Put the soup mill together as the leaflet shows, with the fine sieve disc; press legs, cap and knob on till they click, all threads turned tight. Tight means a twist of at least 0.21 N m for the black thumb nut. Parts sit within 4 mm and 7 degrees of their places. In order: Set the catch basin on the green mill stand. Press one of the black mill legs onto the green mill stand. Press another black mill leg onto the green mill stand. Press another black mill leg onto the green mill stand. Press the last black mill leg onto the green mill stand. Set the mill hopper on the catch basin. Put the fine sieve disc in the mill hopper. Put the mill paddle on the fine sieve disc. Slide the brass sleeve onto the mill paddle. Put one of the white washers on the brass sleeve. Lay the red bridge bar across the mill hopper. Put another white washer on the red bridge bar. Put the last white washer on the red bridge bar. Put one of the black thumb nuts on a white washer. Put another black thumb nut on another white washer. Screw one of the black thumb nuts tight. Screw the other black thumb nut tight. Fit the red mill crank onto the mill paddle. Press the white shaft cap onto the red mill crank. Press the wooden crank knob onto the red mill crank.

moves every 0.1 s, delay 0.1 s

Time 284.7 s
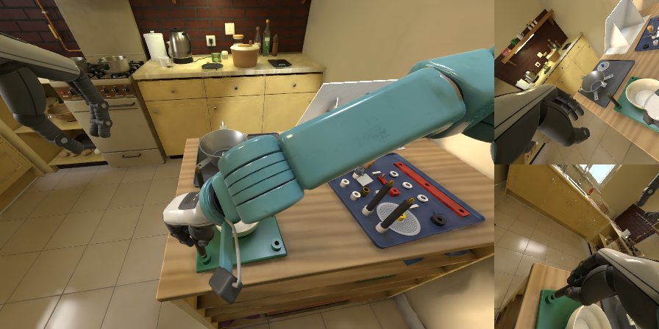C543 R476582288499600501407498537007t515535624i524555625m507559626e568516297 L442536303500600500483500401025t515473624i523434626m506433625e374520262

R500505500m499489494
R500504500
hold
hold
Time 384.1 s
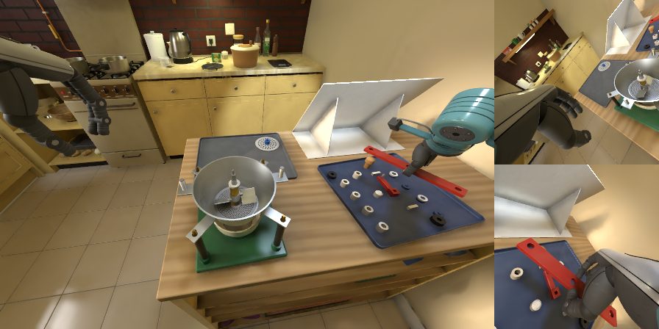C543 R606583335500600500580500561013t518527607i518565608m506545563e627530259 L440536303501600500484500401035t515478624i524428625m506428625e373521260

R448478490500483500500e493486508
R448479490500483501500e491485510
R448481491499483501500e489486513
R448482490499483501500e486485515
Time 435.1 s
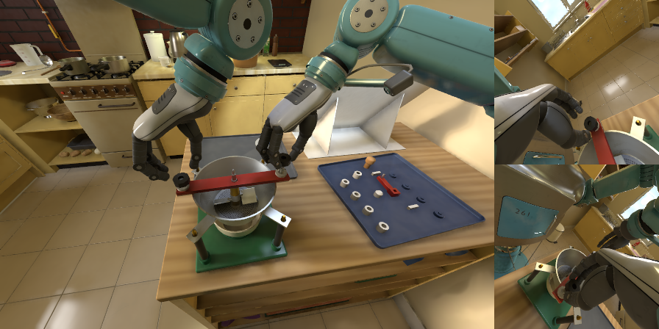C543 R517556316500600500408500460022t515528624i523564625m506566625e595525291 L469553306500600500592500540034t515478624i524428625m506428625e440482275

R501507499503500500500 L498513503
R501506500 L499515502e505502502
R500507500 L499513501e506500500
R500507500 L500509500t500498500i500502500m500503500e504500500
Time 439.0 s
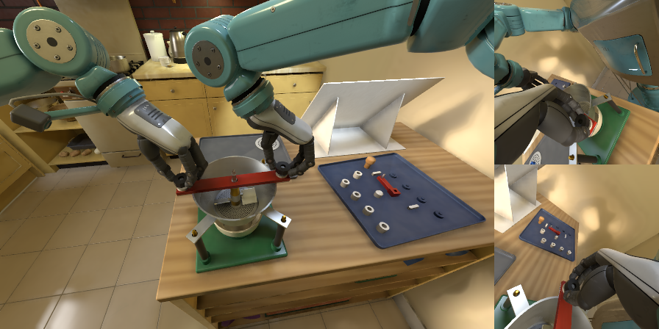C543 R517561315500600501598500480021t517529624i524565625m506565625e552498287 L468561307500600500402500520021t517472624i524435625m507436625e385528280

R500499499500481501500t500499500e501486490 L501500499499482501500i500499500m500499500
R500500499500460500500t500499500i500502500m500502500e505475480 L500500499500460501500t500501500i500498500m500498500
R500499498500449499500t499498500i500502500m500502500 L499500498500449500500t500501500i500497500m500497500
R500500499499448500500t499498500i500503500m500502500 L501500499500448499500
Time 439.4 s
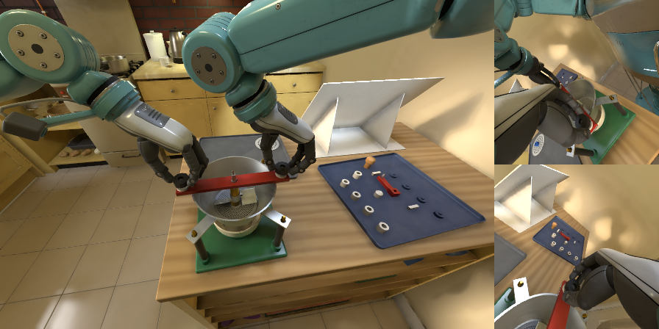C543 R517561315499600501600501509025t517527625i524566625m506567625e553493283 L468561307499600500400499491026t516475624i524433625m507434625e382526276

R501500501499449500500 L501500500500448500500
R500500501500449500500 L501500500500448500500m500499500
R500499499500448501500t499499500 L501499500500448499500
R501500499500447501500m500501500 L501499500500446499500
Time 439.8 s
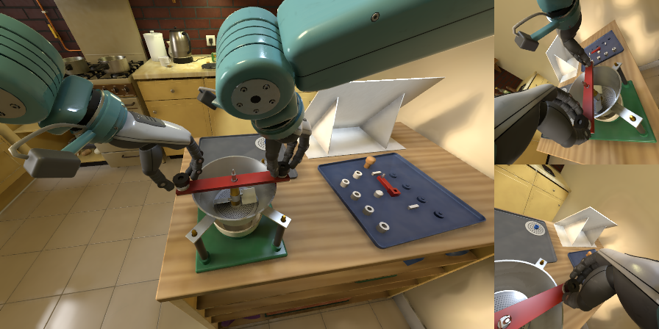C543 R517561315500600500566500575029t517525625i524569625m506569625e568490281 L468561307499600500434499425029t516475624i524431625m507432625e381518272

R501501500500445500500t499499500e555517495 L501500501500444500500t499500500m500499500e542462520
R501500501500444500500 L501500501500443500500
R501500500500445500500e551529493 L500499500500444500500t499501500
R501501501500447500500 L501500500500446500500
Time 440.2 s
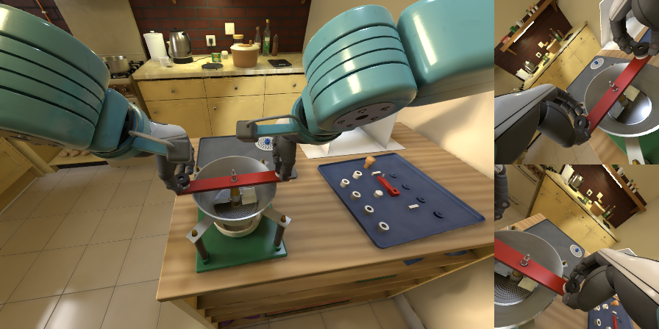C543 R517561315500600500491500600030t516524625i524569625m506570625e590498279 L468561307500600500508500400030t516476624i524431625m507431625e397504279

R500500501499449500500 L501500500500448501500i500499500e552471506
R500500501499451500500 L500501500499450501500e548472499
R500500500500452501500e514541511 L500500500500452500500e543476494
R500501501500451500500e505552520 L500500500500451500500e538484495
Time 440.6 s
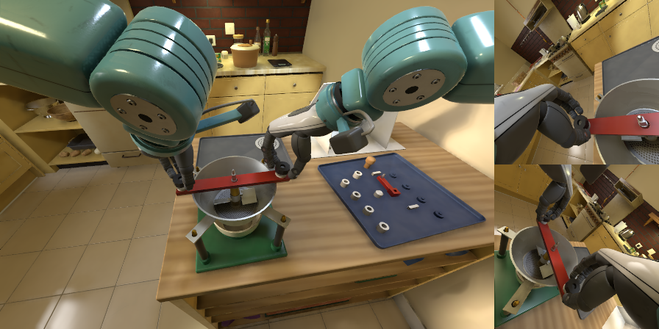C543 R517561315501600499425501566031t516524625i524569625m506570625e604511278 L468561307500600500575500434031t515476624i524430625m507431625e418493283

R501501502500449500500t499501500 L500500501500449500500i500499500e536488495
R500500501500447500500t499506500i500495500m500496500 L500500500500447500500t500495500i500504500m500504500
R499500500500446500500 L500500499500447500500e533489491
R499501500500470500500t500505500i500495500m501496500 L500501500500472500500m500504500e526486487
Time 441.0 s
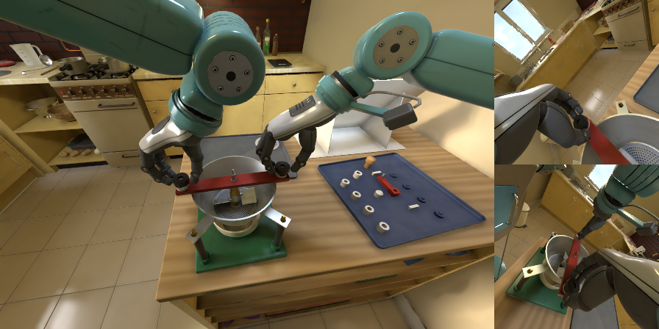C543 R517561315500600499400500498028t515526625i524568625m506569625e602527287 L468561307500600500600500504029t515475624i524430625m507431625e433488281

R500501500501513500500t500500499i500499500m501496500 L501499501500515500500t500501500i500504500m500499500e498495495
R500500499501543499500m500495500 L501500498500544500500i500504500
R500500499500552500500t501507498i499497499m500499499 L500500499500552499500t500496499i499501500m499503499
R501500499500552500500t502514497i499494498m499496498 L500499500500552500500t500489498i499503499m499506499
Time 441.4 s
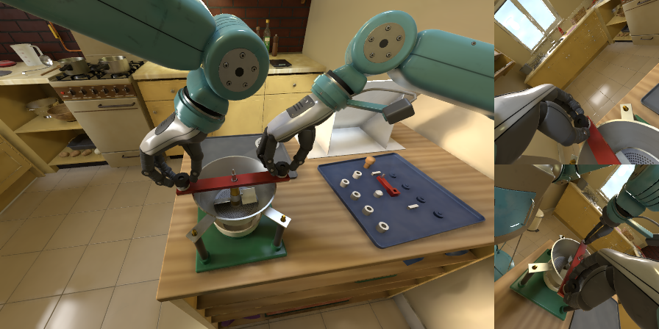C543 R517561315501600500400501501025t514526624i524565626m507565626e603527287 L468561307500600500600500499026t516474624i524434625m507432625e435485279

R500500499501551500500t503520495i499491498m499494497 L500500500500551500500t501483496i499507498m499508498
R500500499501550500500m499491497 L500500500500550500500i499508497m500507497e457512501
R499500500500552500500i498490497 L500500500500551499500t501484495i499510497m500508497
R499500500500554500500 L500500501500552499500
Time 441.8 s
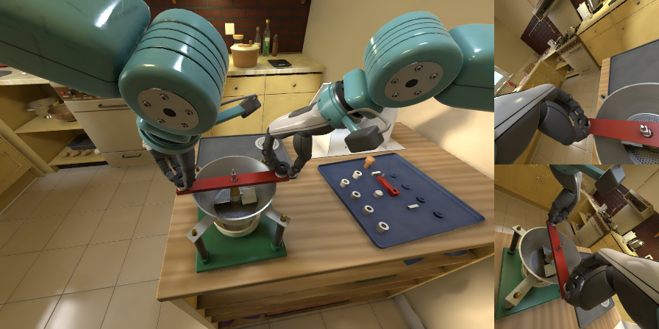C543 R517561315500600499427501569022t514529624i525565626m506566625e605517281 L468561307500600500572500430021t516471624i524434625m506435625e420486277

R500499500501555500500t504517495e461466507 L500499500500554500500i499509498
R500500500501556500500 L500500500500555500500
R500500500501556499500 L500500500500555500500
R500499500500555499500e445478508 L500500500500554500500t501488497i499507498m500506498e454539485
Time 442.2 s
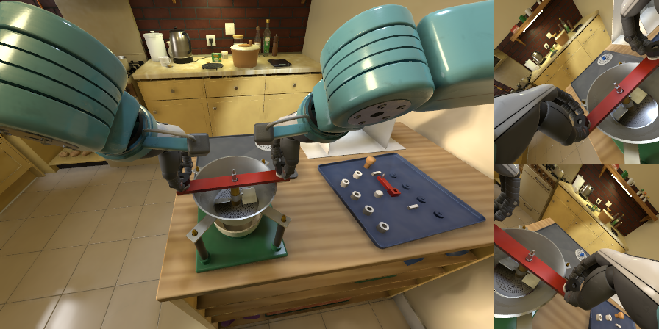C543 R517561315499600499498501600022t514529624i524565625m506566625e591504284 L468561307500600499501499400021t515471624i524434625m506435625e397498273

R500499500500553499500 L500500500500552500500t501489497i499506498m500505498
R500499499501550499500 L501500500500549500500t501487496i499507498m500506498
R500500499500548499500e458491500 L501500501500548500500t501485496i499508498
R501500499500548499500e458486493 L501500501500549500500t501483495i499508498m500507498e494534512
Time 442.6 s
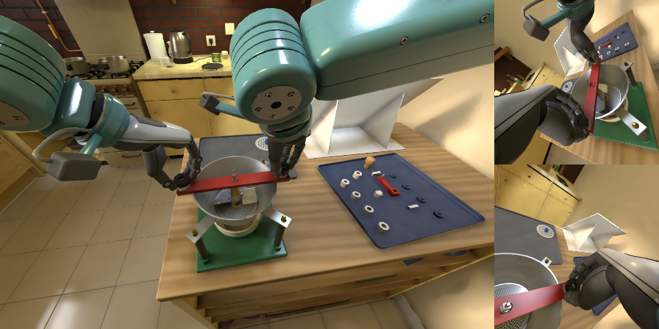C543 R517562315499600500569501573022t515529624i524565625m506565625e570498287 L468561307500600499432499427022t515472624i524434625m506435625e382513269

R501499500500550499500e460487491 L500500500500550500500e502538522
R500499500500553500500 L500500501500553500500
R500499500501550500500e480514510 L501500500500551500500
R501500500500530499500 L502500500500532499500
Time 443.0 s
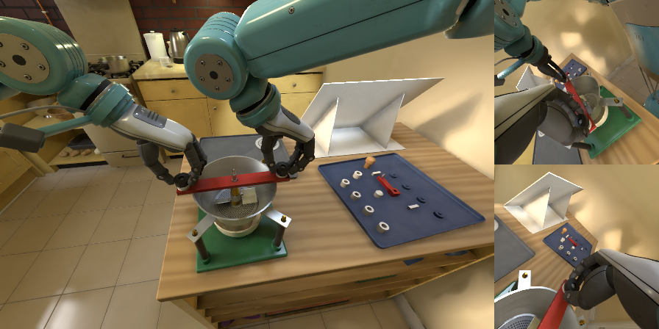C543 R517562315499600500600501507021t516529624i524565625m506564625e554495285 L468561307499600500400499491021t516471624i524435625m506436625e382526276

R501499500500510499500 L501500499500512500500
R500499499e501503502
Rt500517495m500493497
Lt499488497i499506498m500504498
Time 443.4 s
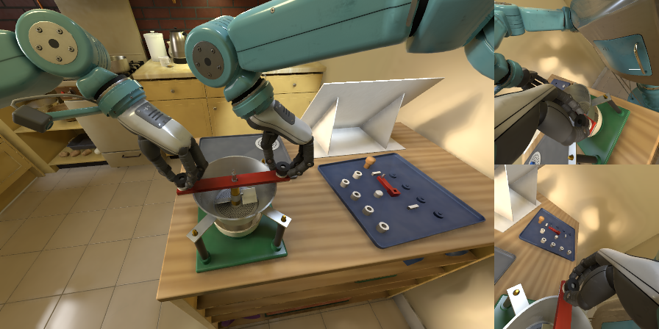C543 R517562315500600500598500480021t516529624i524565625m506564625e552499288 L468561307500600500402500520021t516471624i524435625m506436625e385528280

R500499499500500500500
hold
L501499499
Li500505499
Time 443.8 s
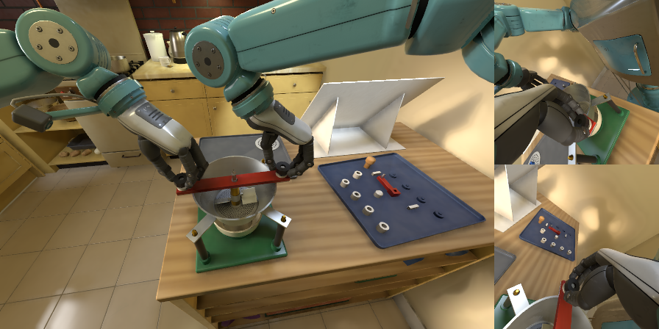C543 R517562315500600500598500480021t516529624i524565625m506564625e552499288 L468561307500600500402500520022t515472624i524435625m506436625e385528280

L501500499
Lt500486496i499506498m500505498
Lt500484496i499507498m500506498
Rt500516496 Lt500483495
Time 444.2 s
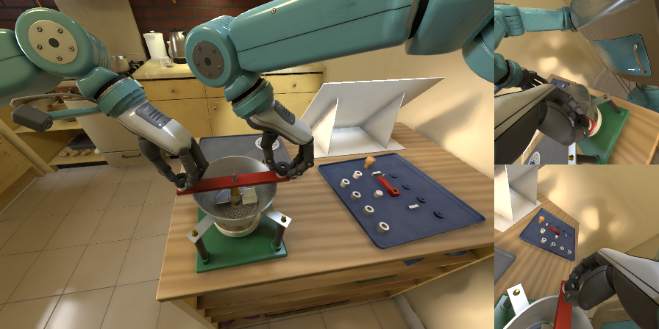C543 R517562315500600500598500480021t516529624i524565625m506564625e552499288 L468561307500600500402500520022t515472624i524435625m506436625e385528280

R500499499500499500500t500508498i499495499m500497499 Lt500492498i500503499m500503499
R500499500500498500500t500500499i500501500m500501500 L501499499500498500500t500501500i500499500m500499500
R500499500500484500500t500499500e500488491 L501500499500483500500t500501500
R500500500500463500500t500499500i500501500m500501500e504474480 L500500499500462500500t500501500i500498500m500498500
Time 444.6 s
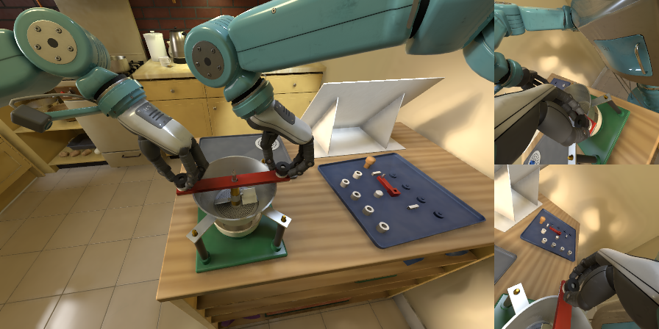C543 R516562315500600500599500484024t516527624i524567626m506566625e552499288 L468561307500600500401500516024t515474624i524434625m506435625e385528280

R500499499500450500500t500498500i500502500m500502500 L500500499500450500500t500501500i500497500m500497500
R500499499500447500500t500497500i500503500m500503500 L500500499500448499500t501502500m500497500
R501501501500448501500m500503500 L501500501500449499500
R500500500500449500500 L501499500500449500500
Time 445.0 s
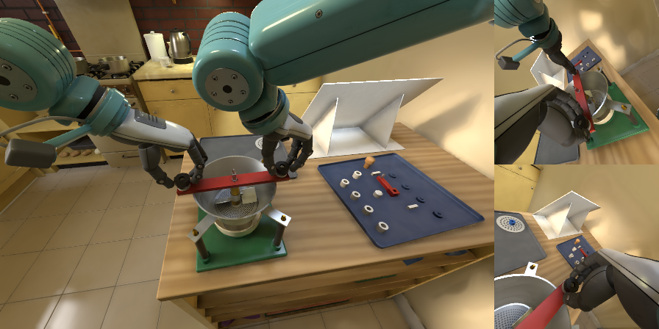C543 R517562315500600500585500553029t516525624i524570626m506568625e559491282 L468562307500600500415500448029t515476624i524431625m506432625e380524272

R500499499500449500500 L501499499500448500500m500499500e518470507
R501500500500447500500i500499500 L501500500500445499500i500499500
R501501500499445500500t499500500 L501500501500444499500
R501500500499445500500e556524494 L501500501500443500500e550462521
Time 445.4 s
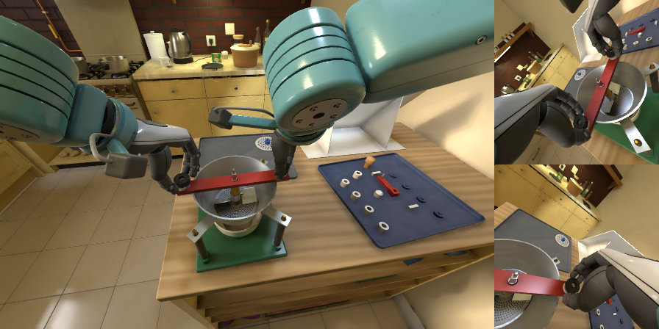C543 R517561315500600500523500597031t516524624i524570626m506570625e578493281 L468561307500600500476500403031t515476624i524431625m506431625e387512275

R501500500500445500500 L500500500500444500500
R501500500500446500500m501500500e544531494 L500499500500446500500
R500501500500448500500 L501500500499448500500e551478511
R500500501500451501500 L501501500499450501500m500499500e549474501
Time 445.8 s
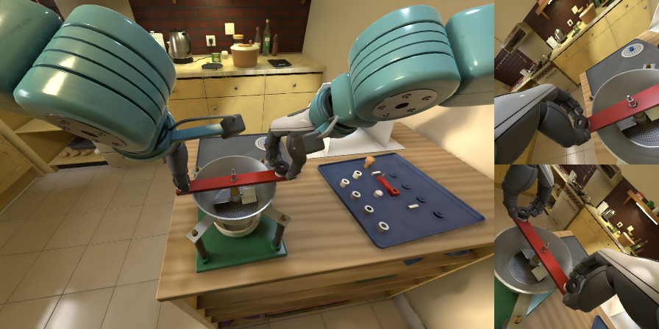C543 R517561315501600499446501584031t515524624i524570626m506570625e599504278 L468561307501600500553500415031t515476624i524430625m506431625e407499283

R500500501500453501500e515540510 L500500500500452501500e545474493
R500500501500451500500e504551520 L500499500500451500500e539482494
R500501501500448499500 L500500500500449500500e536486494
R500501501500447500500t500505500i500493500m500494500 L500501501500447500500t500495500i500504500m500504500
